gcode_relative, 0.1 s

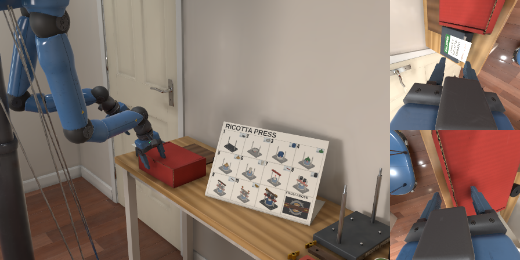R 459 18 82, 29 8 -95, 92 25 31, 74. L 414 208 172, 59 16 -79, -76 -20 -61, 45. Base. Camera -60 -1593 841, 38 86 -35, 92 -40 -1

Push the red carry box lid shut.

T1 G91 G1 X0.1 Y0.0 Z3.8 A0.0 B0.0 C0.0 S73.8
T2 G91 G1 X-0.6 Y-0.1 Z-6.9
